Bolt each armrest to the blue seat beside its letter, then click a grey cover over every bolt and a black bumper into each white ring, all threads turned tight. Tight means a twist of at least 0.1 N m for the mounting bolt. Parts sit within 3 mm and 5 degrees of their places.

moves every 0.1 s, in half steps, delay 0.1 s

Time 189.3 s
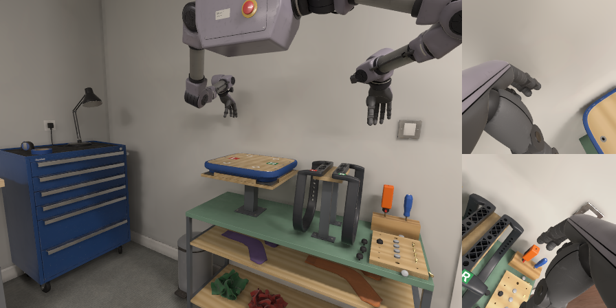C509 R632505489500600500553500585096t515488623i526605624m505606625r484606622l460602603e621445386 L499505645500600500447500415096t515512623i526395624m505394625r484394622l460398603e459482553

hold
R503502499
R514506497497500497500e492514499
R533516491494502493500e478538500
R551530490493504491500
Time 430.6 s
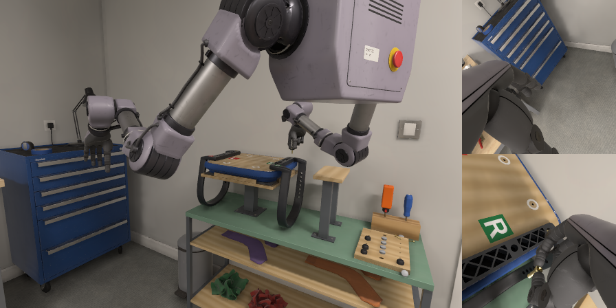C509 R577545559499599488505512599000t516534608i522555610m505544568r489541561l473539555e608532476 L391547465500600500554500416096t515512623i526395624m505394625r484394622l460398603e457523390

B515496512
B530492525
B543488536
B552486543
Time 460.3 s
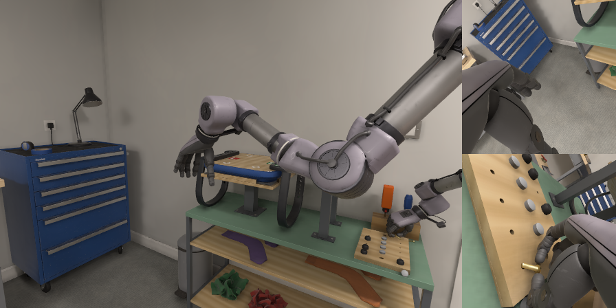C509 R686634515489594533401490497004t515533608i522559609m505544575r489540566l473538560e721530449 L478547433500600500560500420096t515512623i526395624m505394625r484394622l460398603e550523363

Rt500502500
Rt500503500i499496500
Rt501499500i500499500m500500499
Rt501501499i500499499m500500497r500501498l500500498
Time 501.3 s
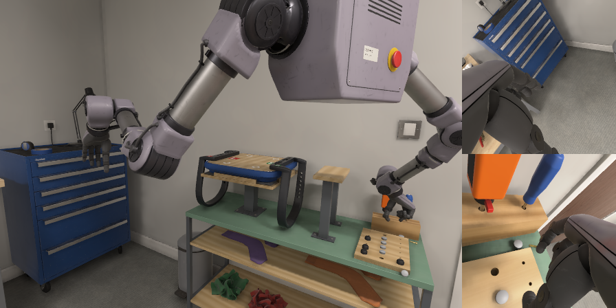C509 R679611506488599501598512514032t515514611i524579612m505543574r489540566l473537559e670507440 L390547465500600500555500416096t515512623i526395624m505394625r484394622l460398603e457523390

Rt500511499i499490499
Rt500505500i499489500
Rt500502500i500495500 B499499500
Ri500496500 B493496502
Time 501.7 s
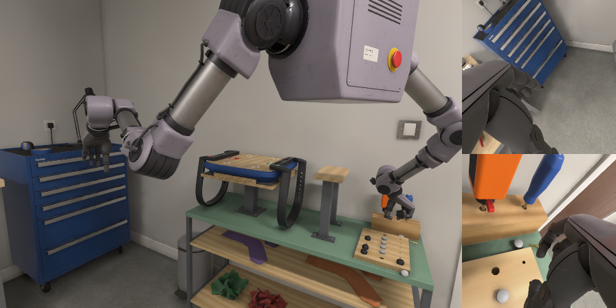C509 R679611506488599500598512514015t515525609i523566610m505543574r489540566l473537559e670507440 L390546465500600500555500416096t515512623i526395624m505394625r484394622l460398603e457523389

B483490506
Rt500502500 B472483510
Rt500504500 B462476513
Rt500501500i500499500 B454470515
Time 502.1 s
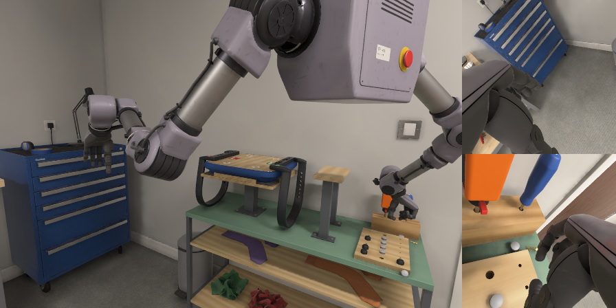C509 R685611505487599500598512516014t516525608i522564610m505543574r489540566l473537559e680507438 L397546457500600500557500418096t515512623i526395624m505394625r484394622l460398603e469523382

Rt500502499i500497499m500500498r500501499l500500499 B449467517
R502500501t500501500i500500501m500501500r500500501l500501500 B445465519
Rt500501500i500499500m500501500r500500501 B445466519
Rt500502500i500502500m500500501l500500501 B447467518
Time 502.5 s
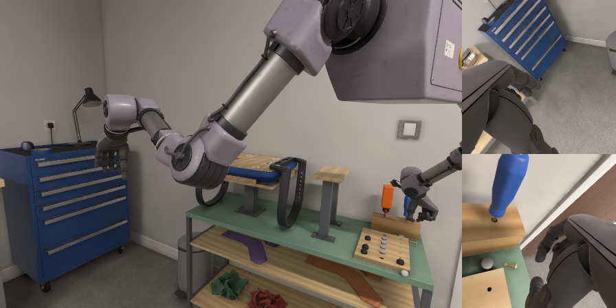C509 R704611501488599500597512521011t516528608i522563610m505544574r489540566l473538559e702507433 L419547438500600500561500421096t515512623i526395624m505394625r484394622l460398603e495523366

Ri500501500 B452469517
Rt500501500 B457472515
B465478512
B476485508
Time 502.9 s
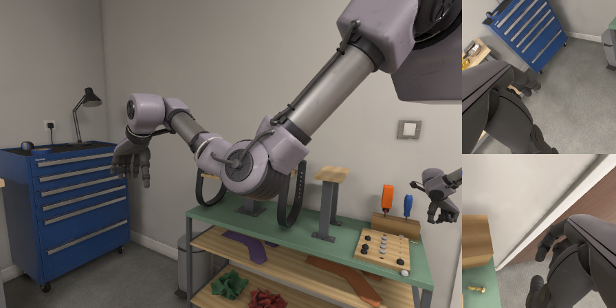C509 R721611498488599499596512526010t516529608i522564610m505544574r489540566l473538560e721507431 L439547422500600500564500424096t515512623i526395624m505394625r484394622l460398603e516523354

B487492505
hold
hold
hold
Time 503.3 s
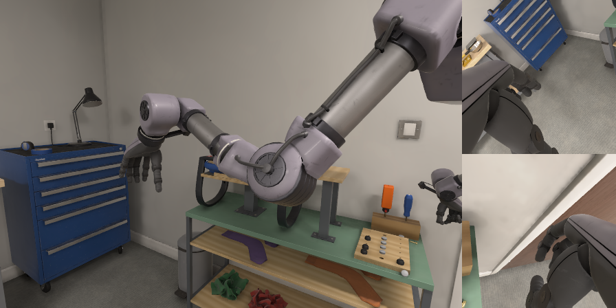C509 R724611497487599499595512527010t516529608i522564610m505544574r489540566l473538560e724507430 L444547418500600500565501424096t515512623i526395624m505394625r484394622l460398603e520523352

hold
hold
hold
hold
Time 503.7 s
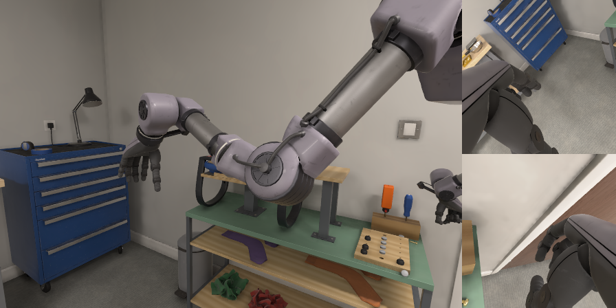C509 R724611497488599499595512527010t516529608i522564610m505544574r489540566l473538560e724507430 L443546418500600500565500424096t515512623i526395624m505394625r484394622l460398603e520523352

R500504500 L500504500
R500516500e500516500 L500516500e500516500
R500534500e500534500 L500534500e500534500
R500548500e496548499 L501548498e502546501
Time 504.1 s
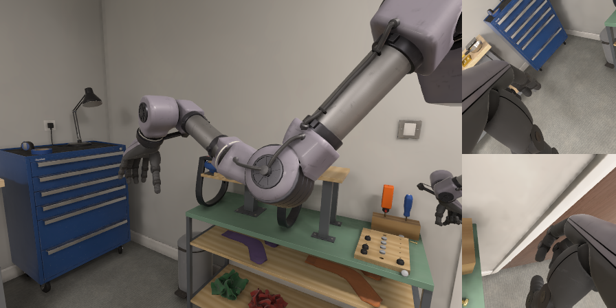C509 R724615497488599499595512527010t516529608i522564610m505544574r489540566l473538560e723511430 L443550418500600500565500424096t515512623i526395624m505394625r484394622l460398603e520526352

R500552500e494552498 L500552500e503546499
R498550499e496550499 L500550500e502546501
R500544500e500544500 L500544500e500544500
R502540501e502540501 L500540500e500542500
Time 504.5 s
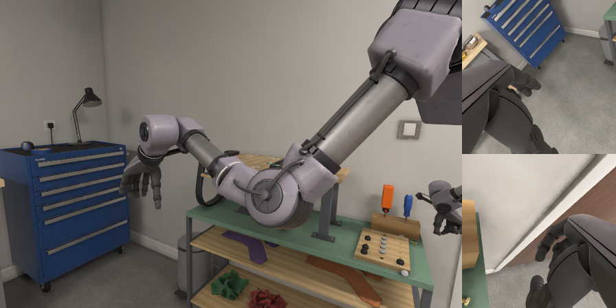C509 R724626497487599499595512527010t516529608i522564610m505544574r489540566l473538560e722522430 L443561418500600500565500424096t515512623i526395624m505394625r484394622l460398603e520536352

R500530500e511528504 L500530500e496540500
hold
hold
hold
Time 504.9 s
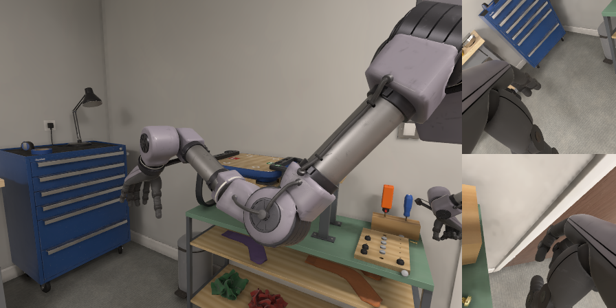C509 R724629497488599499595512527010t516529608i522564610m505544574r489540566l473538560e724525430 L444564418500600500565500424096t515512623i526395624m505394625r484394622l460398603e520541352

hold
hold
R486498503503500499500
R467494509505500498500
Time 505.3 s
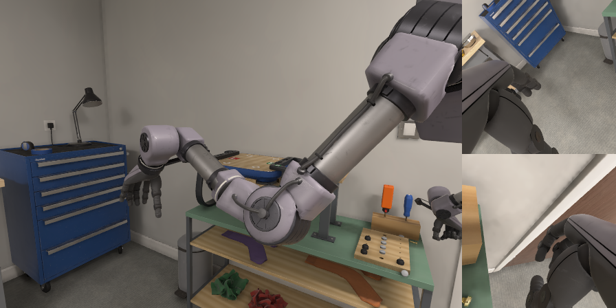C509 R723629497488599499596512527010t516529608i522564610m505544574r489540566l473538560e724526430 L444564418500600500565500424096t515512623i526395624m505394625r484394622l460398603e520541352

R440488516510500497500
R422486524515500495500
R417494532515500495500
R422506536515502495500
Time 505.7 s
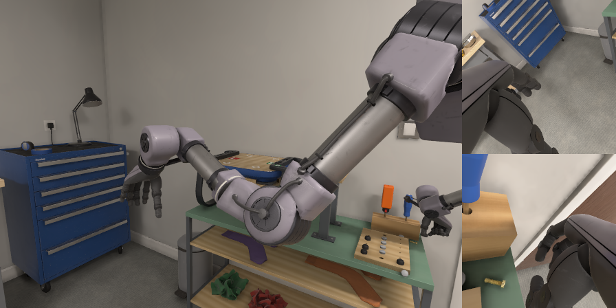C509 R709627502491599508596507528010t516529608i522564610m505544574r489540566l473538560e717534427 L444564418500600500565500424096t515512623i526395624m505394625r484394622l460398603e520541352

R447522527
R479532511504500500500
R497524501
hold
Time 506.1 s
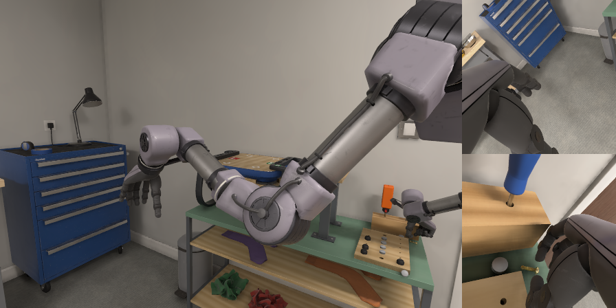C509 R702632506492599512596504528010t516529608i522564610m505544574r489540566l473538560e707542427 L444564418500600500565500424096t515512623i526395624m505394625r484394622l460398603e520541352

hold
hold
hold
R511510500
R522520500
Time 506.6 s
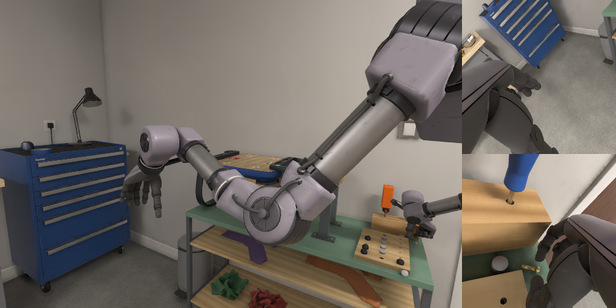C509 R702632506492599513596504528010t516529608i522564610m505544574r489540566l473538560e707542427 L444564418500600500565500424096t515512623i526395624m505394625r484394622l460398603e520541352

R522526498
R519530496
R510526497
R503520499
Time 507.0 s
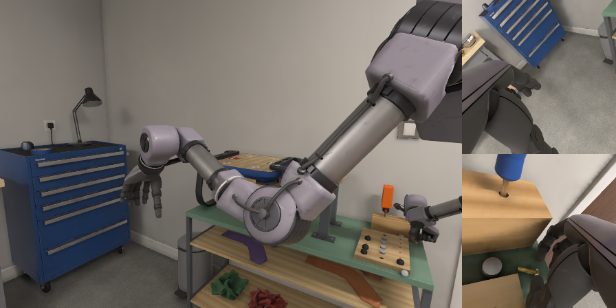C509 R706638506492599513596504528010t516529608i522564610m505544574r489540566l473538560e705544427 L443564418500600500565500424096t515512623i526395624m505394625r484394622l460398603e520541352

R500510500
hold
Rt500501500i500499500
Rt500505500i500496500
hold
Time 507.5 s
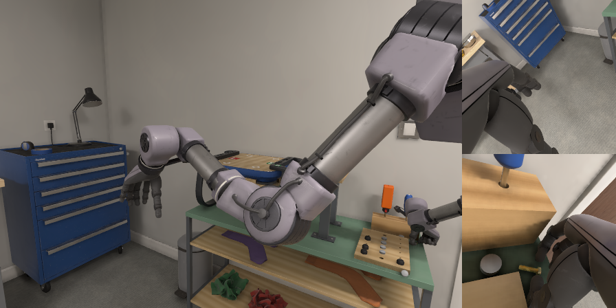C509 R706639506492599513596504528009t516529608i522563609m505544574r489540566l473538560e704544427 L444564418500600500565500424096t515512623i526395624m505394625r484394622l460398603e520541352

Ri500496500
Rt500502500i500496500
Rt500502500i500496500
Rt500502500i500496500
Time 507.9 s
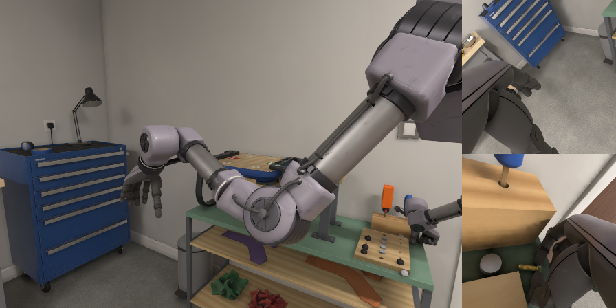C509 R706639506492599513596504528002t516534608i522558609m505544574r489540566l473538560e704544427 L444564418500600500565500424096t515512623i526395624m505394625r484394622l460398603e520541352

Rt500499500i500500501
Rt500501499i500499499m500500498r500500498l500500498
Rm500500497r500500497
Rt501503499i500497499m500500497l500500497
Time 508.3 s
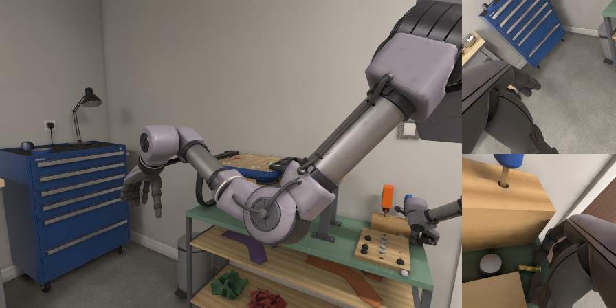C509 R706639506492599513596504528001t516534608i522556609m505544573r489540565l473538559e704544427 L444564418500600500565500424096t515512623i526395624m505394625r484394622l460398603e520541352

Rt500503499m500500497r500500497
Rm500500497r500500497l500500498
Rm500500497l500501498
Rr500501498
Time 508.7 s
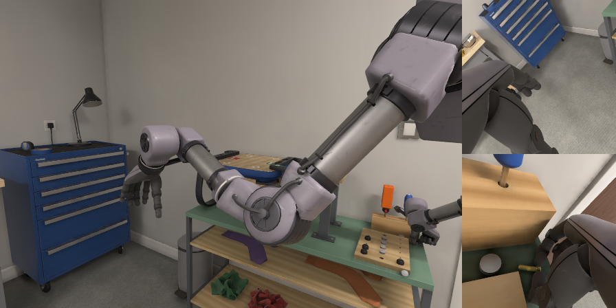C509 R706639506492599513596504528000t515535608i522556609m505544569r489540561l473538556e704544427 L444564418500600500565500424096t515512623i526395624m505394625r484394622l460398603e520541352

hold
R500496500
R500488500t501502500
R500474500
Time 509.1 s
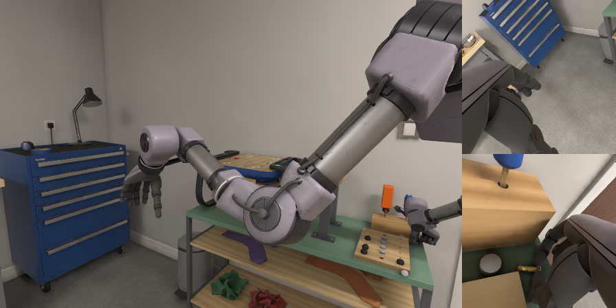C509 R706638505492599513596504528000t515535608i522555609m505544568r488541560l473539555e705544427 L443564418500600500565500424096t515512623i526395624m505394625r484394622l460398603e520541352

R500458500500498500500
R497440501498494499500
R492430499497490501500
R485444494496478505500
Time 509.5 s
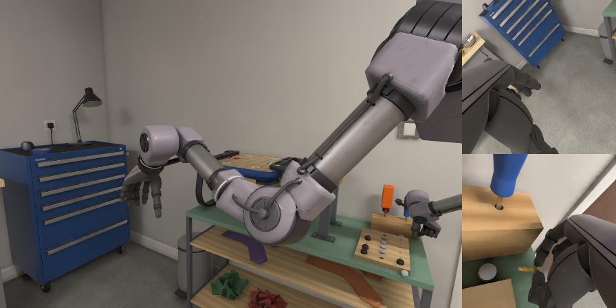C509 R706627505492599512595504531000t515535608i522555609m505544568r488541560l473539555e714536427 L443564418500600500565500424096t515512623i526395624m505394625r484394622l460398603e520541352

R478464489493468506500
R475482488493464506500
R473486492493462506500
R475490492493462506500
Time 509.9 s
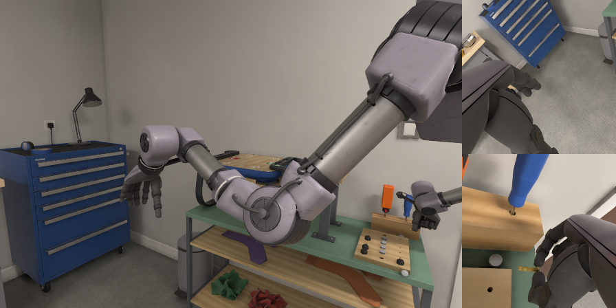C509 R700621503485599504584510554000t515535608i522555609m505544568r488541560l473539555e722528426 L443564418500600500565500424096t515512623i526395624m505394625r484394622l460398603e520541352

R475492492493464506500
R476494491495464507500
R475494492495462507500
R479494494496462505500
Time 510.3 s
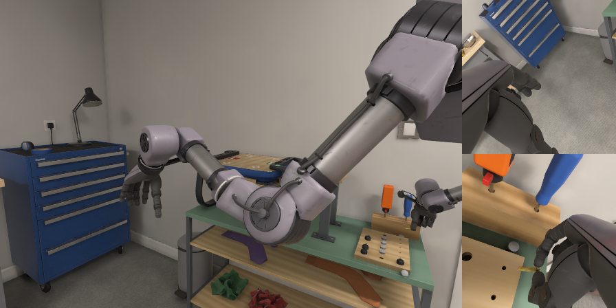C509 R695620501481598496566516574000t515535608i522555609m505544568r488541560l473539555e726523427 L443564418500600500565500424096t515512623i526395624m505394625r484394622l460398603e520541352

R481496495496462505500
R479498494496462505500
R481498495496464505500
R481498495495462507500
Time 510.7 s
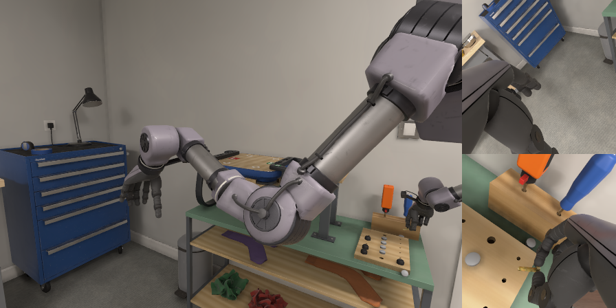C509 R691619499481597488543520588000t515535608i522555609m505544568r488541560l473539555e728520428 L443564418500600500565500424096t515512623i526395624m505394625r484394622l460398603e520541352

R481500495497462507500
R481502495498464506500
R479502492498462506500
R482502491500462506500
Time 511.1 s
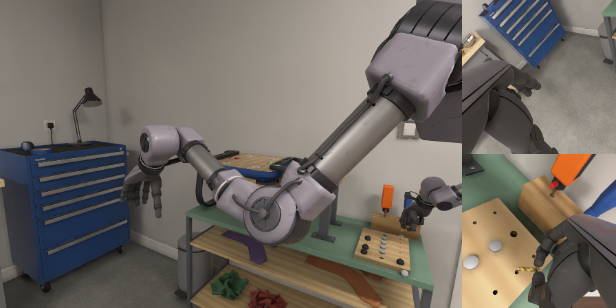C509 R686619498481596480516523596000t515535608i522555609m505544568r488541560l473539555e729517430 L443564418500600500565500424096t515512623i526395624m505394625r484394622l460398603e520541352

R485502490502462507500
R485506488502464505500
R484508487504464506500
R484510485504464506500t501503499
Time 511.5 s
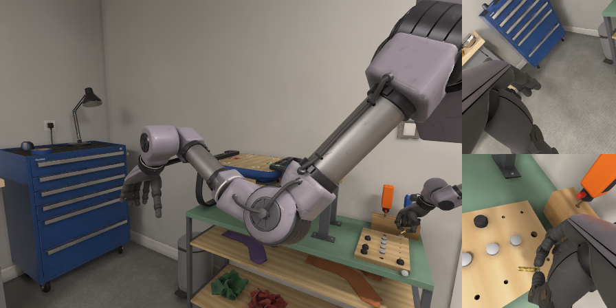C509 R683620495483596477489521597000t515535608i522555609m505544568r488541560l473539555e730517430 L443564418500600500565500424096t515512623i526395624m505394625r484394622l460398603e520541352

R486512482506462507500
R486512480509462505500i500497499
R487512478510464506500l500500499
R487512478510466506500
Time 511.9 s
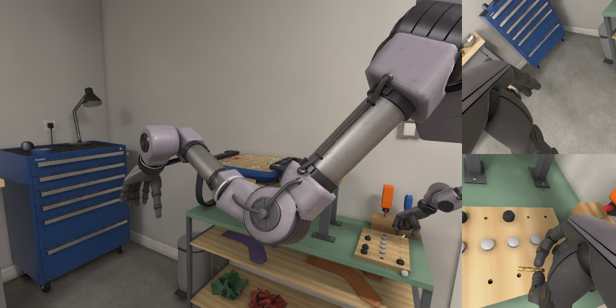C509 R680623491485596479462514591000t516535608i522555609m505544568r488541560l473539555e729518428 L443564418500600500565500424096t515512623i526395624m505394625r484394622l460398603e520541352

R489510479511468504500t501503499m500500499
R492506482510474502500
R495506485508480501500
hold
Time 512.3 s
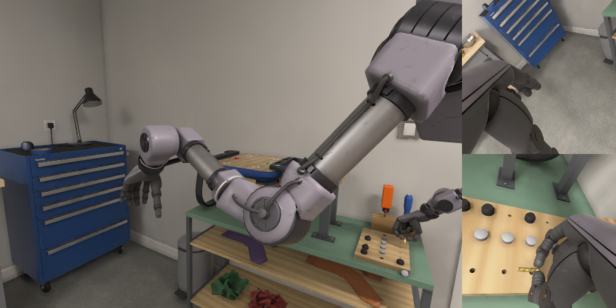C509 R679625487486598483445507583000t516535608i522555609m505544567r488541560l473539554e729519427 L444564418500600500565500424096t515512623i526395624m505394625r484394622l460398603e520541352

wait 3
R498500499
hold
R498500499
hold
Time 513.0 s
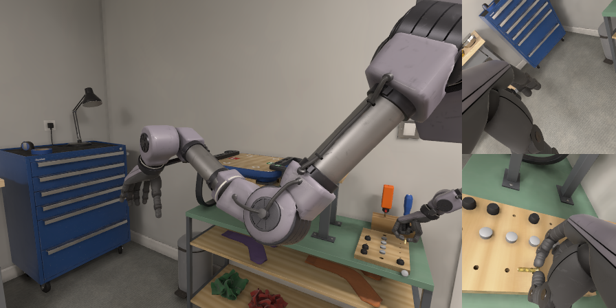C509 R678625487486598483444506583000t516535608i522555609m505544567r488541560l473539554e729519426 L443564418500600500565500424096t515512623i526395624m505394625r484394622l460398603e520541352

hold
R496498499503498499500
R493494497507496494500
R487492495511494489500
R483490494514496486500
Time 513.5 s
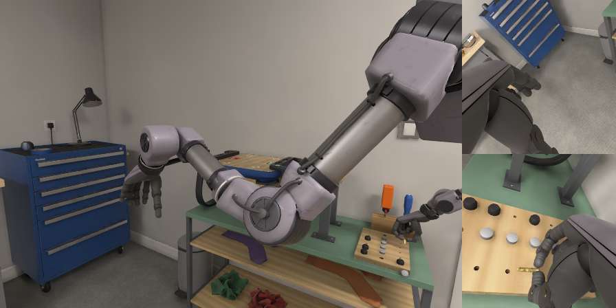C509 R677624487489598486443506582000t516535608i522555609m505544567r488541560l473539554e728520424 L444564418500600500565500424096t515512623i526395624m505394625r484394622l460398603e520541352

R482488491517496483500
R481486488520496482500
R482486486525498480500
R482488485528498479500
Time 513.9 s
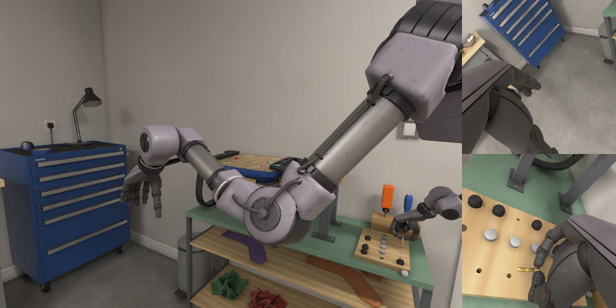C509 R674621485502600498441502581000t516535608i522555609m505544567r488541560l473539554e726524414 L444564418500600500565500424096t515512623i526395624m505394625r484394622l460398603e520541352

R484492481528500479500
R485494483529500479500
R483496483530500477500
R484498481531502475500
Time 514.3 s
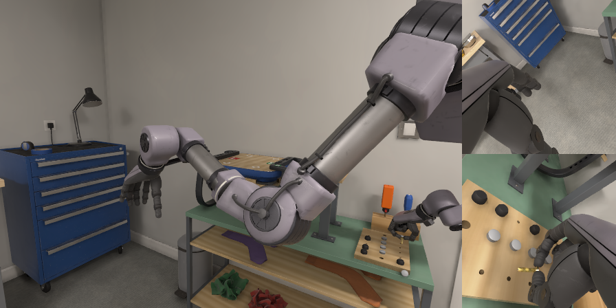C509 R671619482518597519441495581000t516535608i522555609m505544567r488541560l473539554e719529402 L443564418500600500565500424096t515512623i526395624m505394625r484394622l460398603e520541352

R482498480533502476500
R482500480532502478500
R485504479530500477500
R485508479530500477500
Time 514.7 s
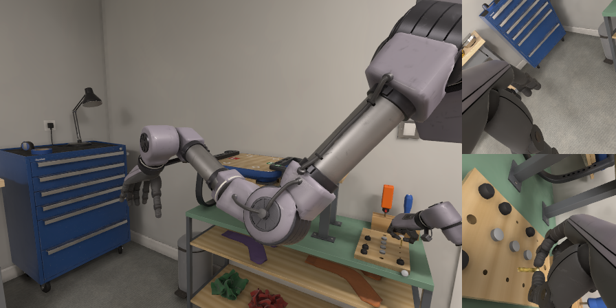C509 R668619479534586539441486580000t516535608i522555609m505544567r488541560l473539554e710534392 L444564418500600500565500424096t515512623i526395624m505394625r484394622l460398603e520541352

R485514479532500478500
R485520479529500479500
R489528485520498486500
R493530491511498494500
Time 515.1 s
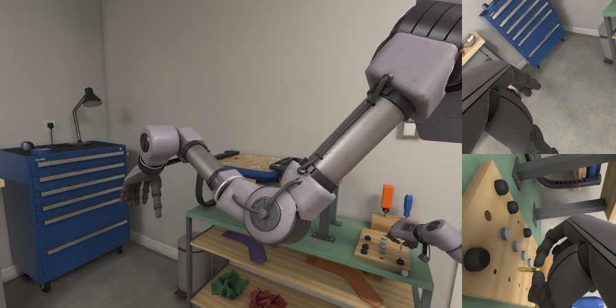C509 R666622475546569556439479576000t516535608i522555609m505544567r488541560l473539554e701539388 L443564418500600500565500424096t515512623i526395624m505394625r484394622l460398603e520541352

R499520497505500498500
hold
hold
hold
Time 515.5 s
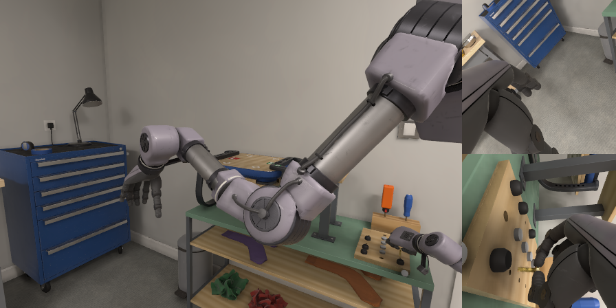C509 R665625474547566559438477575000t516535608i522555609m505544567r488541560l473539554e699541389 L443564418500600500565500424096t515512623i526395624m505394625r484394622l460398603e520541352

hold
hold
R505510504501500498500
R508518507503500497500
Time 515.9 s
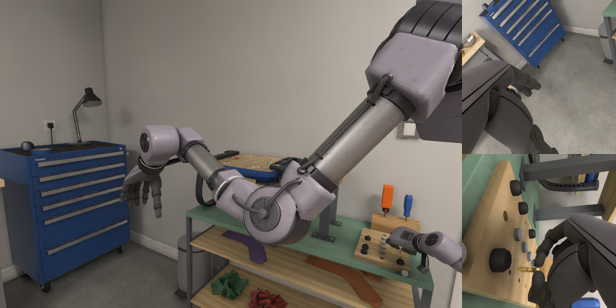C509 R666626474547566559438477575000t516535608i522555609m505544567r488541560l473539554e699541389 L443564418500600500565500424096t515512623i526395624m505394625r484394622l460398603e520541352

R506516507
R502510501
R500508500
R499508502
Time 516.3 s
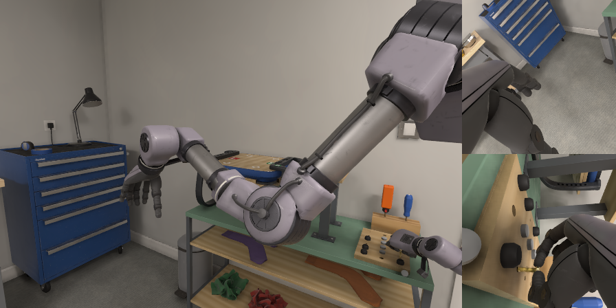C509 R667629475548565559438477575000t516535608i522555609m505544567r488541560l473539554e698542391 L444564418500600500565500424096t515512623i526395624m505394625r484394622l460398603e520541352

R500506500503500497500
R499506497509500493500
R498506495513500490500
R495506496516500487500
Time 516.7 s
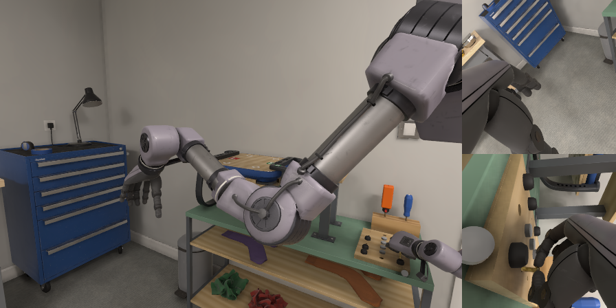C509 R666630475550559563437475574000t516535608i522555609m505544567r488541560l473539554e696544392 L443564418500600500565500424096t515512623i526395624m505394625r484394622l460398603e520541352

R495504496517500485500
R496506494517500485500
R496506494518500486500
R497504497518500488500t500502499i500498499
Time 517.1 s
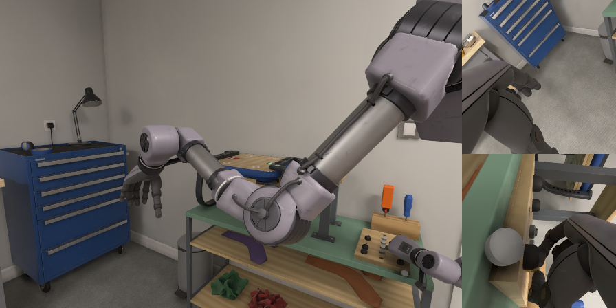C509 R666630474556545570434473570000t516535608i522555609m505544567r488541560l473539554e690548394 L444564418500600500565500424096t515512623i526395624m505394625r484394622l460398603e520541352

R498502499510500491500t500501500i500499500
Rt500499500i500501500
hold
Rt500499500i500501500
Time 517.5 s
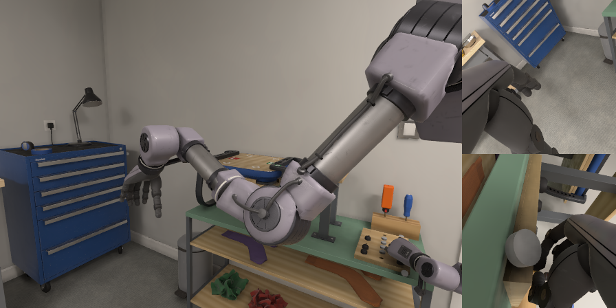C509 R666630474558539572433472569001t515534609i522556610m505544567r488541560l473539554e688549395 L444564418500600500565500424096t515512623i526395624m505394625r484394622l460398603e520541352

Rt500499500i500501500
Rt500497500i500503500
Rt500496500i500506500m500500503r500499502l500499502
Rt500497500m500500505r500499504l500499504
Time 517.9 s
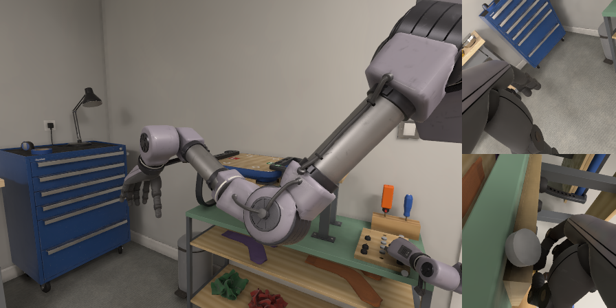C509 R666630474558539572433473569005t515532609i522559610m505544568r489541560l473538554e688549395 L444564418500600500565500424096t515512623i526395624m505394625r484394622l460398603e520541352

Rt500499500m500500505r500499505
Rm500500504l500500503
Rr500500502
hold
Rm500500501r500500501l500500501
